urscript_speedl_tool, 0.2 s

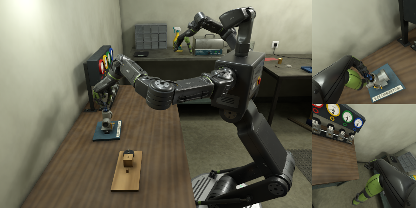R 171 330 1453, 0 100 0, -82 0 57, 96, tips 15 -12 123, 21 106 124, 4 106 125, -13 107 122, -28 104 102. L -255 464 964, 1 100 0, 99 -1 12, 9, tips 15 -32 124, 24 -57 126, 7 -56 125, -10 -42 57, -22 -41 52. Base. Camera 631, -1 44 90, 100 1 0

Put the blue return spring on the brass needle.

speedl(in_tool([0.000, 0.000, 0.000, 0.00, 0.00, 0.00]), a=5) # right
rq_move(0) # right
set_thumb([0.000, 0.000, 0.000]) # right
set_index([0.000, 0.000, 0.000]) # right
set_middle([0.000, 0.000, 0.000]) # right
set_ring([0.000, 0.000, 0.000]) # right
set_little([0.000, 0.000, 0.000]) # right
speedl(in_tool([-0.003, 0.001, 0.051, 0.00, 0.00, 0.00]), a=5) # left
rq_move(255) # left
set_thumb([0.000, 0.000, 0.000]) # left
set_index([0.000, 0.000, 0.000]) # left
set_middle([0.000, 0.000, 0.000]) # left
set_ring([0.000, 0.000, 0.000]) # left
set_little([0.000, 0.000, 0.000]) # left
set_base([0.000, 0.000, 0.00])
